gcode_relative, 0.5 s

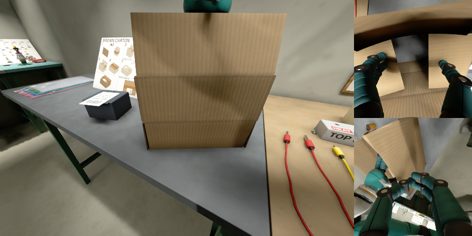R 384 -57 320, 38 35 -85, -92 11 -37, 0, tips 0 -4 143, 12 4 146, -12 4 146. L 523 -4 201, 1 6 -100, 4 100 6, 111, tips 0 64 146, 12 -64 147, -12 -64 146. Base. Head 7 32. Camera 197 10 252, 84 10 -53, 11 -99 0

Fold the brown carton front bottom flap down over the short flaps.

T1 G91 G1 X-24.0 Y2.0 Z5.3 A0.2 B-1.1 C-2.6 S0.4
T2 G91 G1 X-46.7 Y-5.0 Z-0.1 A-0.1 B0.2 C-5.3 S110.0
